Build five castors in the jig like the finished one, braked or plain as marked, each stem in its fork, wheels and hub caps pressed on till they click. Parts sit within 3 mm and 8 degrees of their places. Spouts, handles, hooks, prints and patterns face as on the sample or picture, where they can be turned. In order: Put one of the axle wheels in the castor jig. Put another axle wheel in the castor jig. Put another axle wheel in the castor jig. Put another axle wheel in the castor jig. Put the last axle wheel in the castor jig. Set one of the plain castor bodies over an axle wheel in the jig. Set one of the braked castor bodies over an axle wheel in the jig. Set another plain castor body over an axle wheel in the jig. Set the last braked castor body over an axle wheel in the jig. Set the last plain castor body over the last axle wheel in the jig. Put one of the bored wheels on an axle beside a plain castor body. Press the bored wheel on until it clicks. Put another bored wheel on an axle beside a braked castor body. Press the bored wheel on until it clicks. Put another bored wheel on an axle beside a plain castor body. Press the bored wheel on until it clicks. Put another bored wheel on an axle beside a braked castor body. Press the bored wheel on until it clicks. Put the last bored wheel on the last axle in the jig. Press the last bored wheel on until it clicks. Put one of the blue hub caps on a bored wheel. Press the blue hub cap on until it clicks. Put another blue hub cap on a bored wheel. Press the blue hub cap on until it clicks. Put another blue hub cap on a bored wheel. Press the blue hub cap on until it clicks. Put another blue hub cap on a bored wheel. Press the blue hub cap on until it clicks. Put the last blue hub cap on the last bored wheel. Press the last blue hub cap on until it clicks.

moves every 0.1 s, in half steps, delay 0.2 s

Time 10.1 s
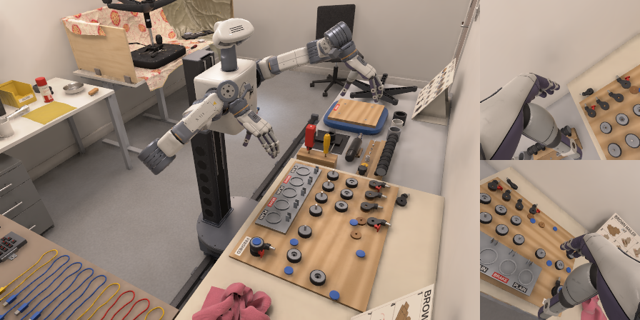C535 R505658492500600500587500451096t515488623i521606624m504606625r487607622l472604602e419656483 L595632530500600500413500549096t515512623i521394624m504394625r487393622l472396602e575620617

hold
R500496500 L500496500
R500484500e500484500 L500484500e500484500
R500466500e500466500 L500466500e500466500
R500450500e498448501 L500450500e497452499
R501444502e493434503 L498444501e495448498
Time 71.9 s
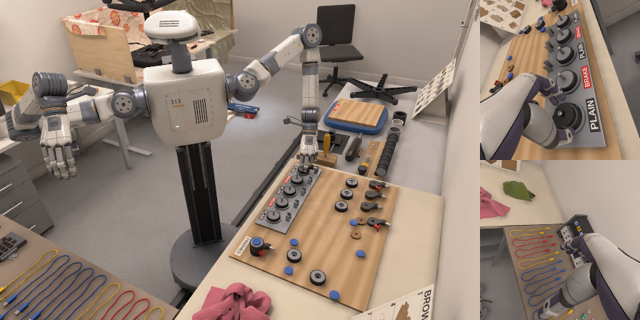C535 R371634447500600500525500403096t515488623i521606624m504606625r487607622l472604602e304632504 L554723552498600498517502598047t515484624i524422626m507422625r490459563l479461556e558600605

L587482465500526500500r500500502l500500502
L600498460500524500500r500501501
L604506458500524500500r500501501
L606506459501524497500
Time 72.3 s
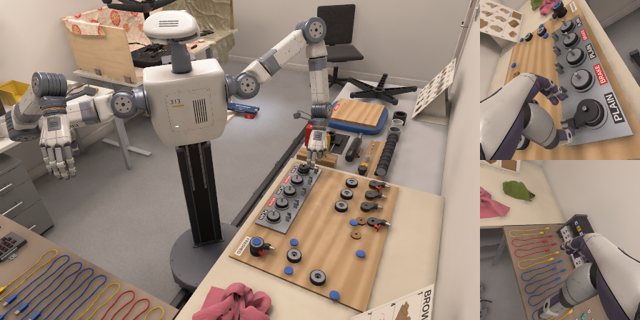C535 R370634447500600500525500403096t515488623i521606624m504606625r487607622l472604602e304632504 L565716548499600499530502596048t515485624i523421626m507422625r490459565l478461558e562592593

L606506459501524497500
L606506457501524497500
L604506458500524500500
L606506457499524498500
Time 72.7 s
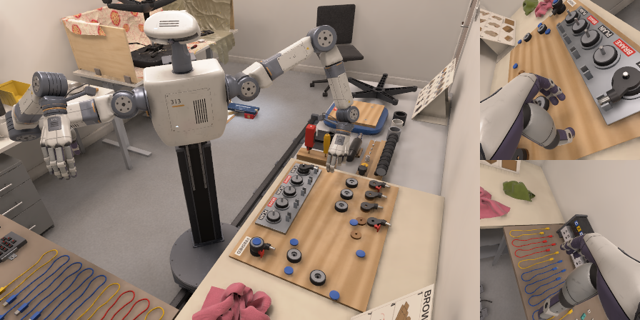C535 R370634447500600500525500403096t515488623i521606624m504606625r487607622l472604602e304632504 L586717540499600500545501589048t515485624i523421626m507422625r490460566l478461559e569598582

L606506457499524498500
L604504458499522498500
L596504461501522497500
L585504470501518497500
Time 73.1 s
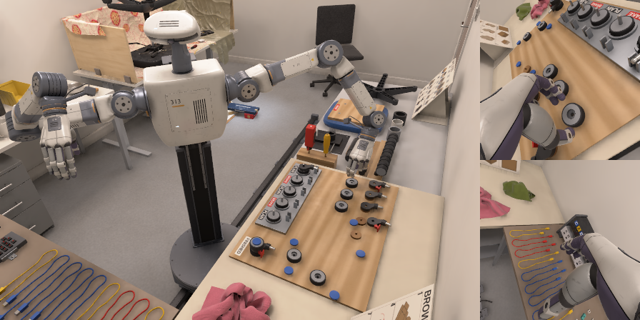C535 R371634447500600500525500403096t515488623i521606624m504606625r487607622l472604602e304632504 L606719532499600499559501581048t515485624i523421626m507422625r490460566l478461559e575612576

L563502480501512497500
L539502489501506497500
L519500493
hold
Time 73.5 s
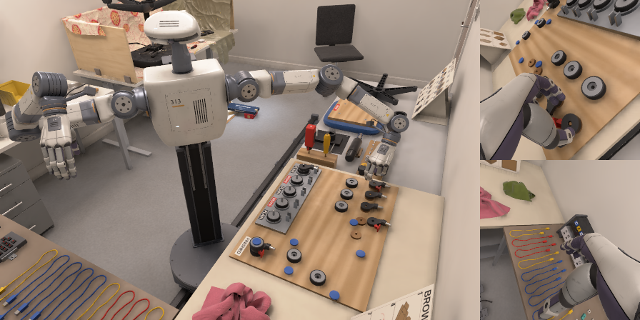C535 R371634447500600500525500403096t515488623i521606624m504606625r487607622l472604602e304632504 L622720526499600500569501573048t515485624i523421626m507422625r490460566l478461559e577638575

hold
hold
hold
L502510499
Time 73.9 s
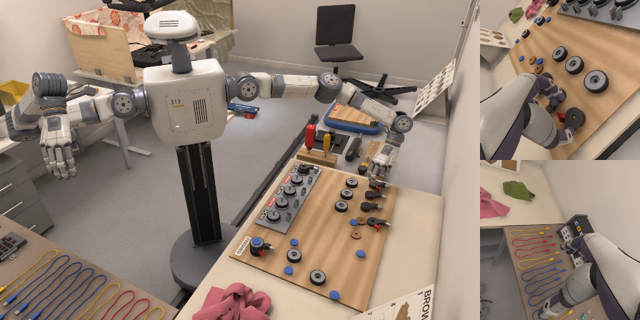C535 R370634447500600500525500403096t515488623i521606624m504606625r487607622l472604602e304632504 L624720525500600500570500572048t515485624i523421626m507422625r490460566l478461559e577643573

L500524500
L500538500
L500544500
L500540500
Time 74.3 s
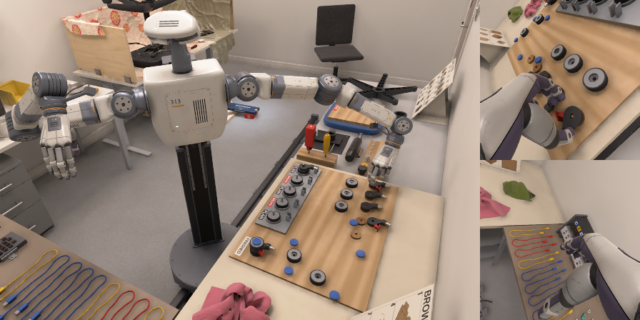C535 R370634447500600500525500403096t515488623i521606624m504606625r487607622l472604602e304632504 L624722525500600500570500572048t515485624i523421626m507422625r490460566l478461559e577645572

L500530500t500494500i500506500m500505500
L500516500499502498500t500490500
L500508500t500495500i500506500m500505500
Lt500497500i500506500m500505500
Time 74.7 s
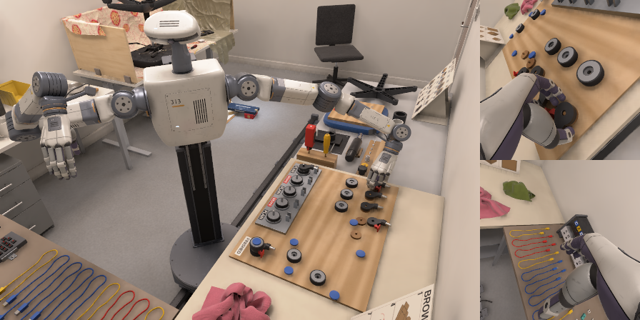C535 R371634447500600500525500403096t515488623i521606624m504606625r487607622l472604602e304632504 L624729525500600500570500572042t515482624i523424626m507424625r490460566l478461559e576651569

Lt500502500i500501500m500505500
Lt501494499i500503499m500502499r500500499
Lt501485497i499506498m500504498r500500497l501500498
Lt502482496i499508498m499505498
